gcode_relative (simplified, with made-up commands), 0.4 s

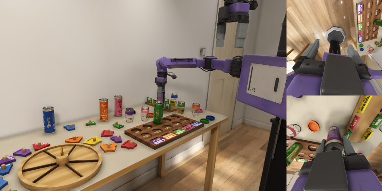R 415 -554 132, 0 0 -100, -58 -81 0, 53. L 412 101 476, 0 0 -100, 0 -100 0, 94. Base. Camera 872 734 466, -24 -94 -25, -97 24 4

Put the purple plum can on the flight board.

T1 G91 G1 X41.4 Y53.5 Z50.4 A0.1 B0.0 C-4.4 S46.8
